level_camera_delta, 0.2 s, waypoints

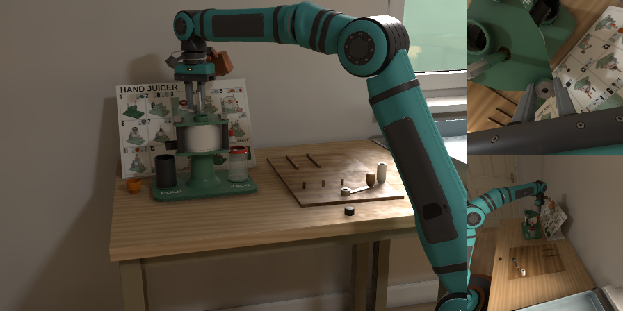R -117 278 1447, -1 100 0, -88 0 47, 27. Camera 505, -1 29 96, 100 3 0

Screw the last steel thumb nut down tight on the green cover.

R500502500500577499491
